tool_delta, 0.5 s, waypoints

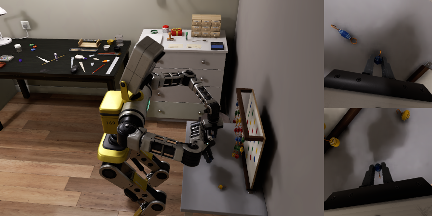R 230 1169 1061, 35 91 -24, -63 4 -77, 21. L 272 1172 1249, 5 100 0, 99 -5 12, 21. Base. Camera 1205, -2 61 80, 100 3 0

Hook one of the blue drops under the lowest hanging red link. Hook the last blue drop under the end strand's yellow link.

R523505478509506538495 L487505478475498530495 B500500500
